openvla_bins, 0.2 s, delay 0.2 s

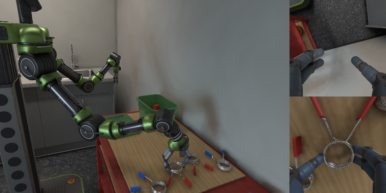R 139 306 839, -3 94 33, -99 1 -13, 50, tips 0 -33 145, 12 35 147, -12 34 146. L -263 -145 1756, -3 94 33, -4 -33 94, 54, tips 0 36 146, 12 -35 147, -12 -35 147. Base. Camera 598, 3 -94 -33

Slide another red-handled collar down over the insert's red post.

121 113 126 90 76 120 72 128 128 128 128 128 128 128 128 128 128 128 128 128 128 128 109 128 128 128 128 128 128 128 128 128 128 128 128
